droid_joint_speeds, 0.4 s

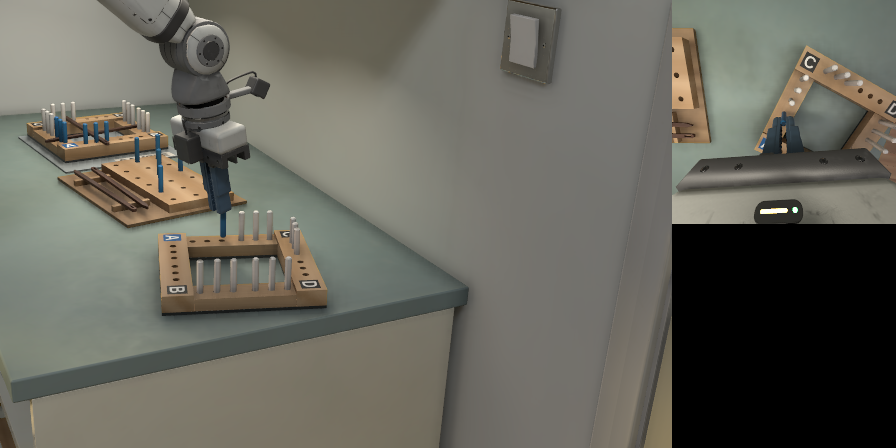R joints -8 28 101 0 41 -3, 625 81 881, 18 3 -98, 18 -98 0, 6. Torso joints 396. Base. Camera 107 -962 1303, 53 77 -36, 83 -55 5

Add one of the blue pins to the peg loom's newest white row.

[0.00, 0.04, 0.03, 0.00, -0.07, 0.00, 1.00, 0.000, 0.000, 0.000, 0.000]
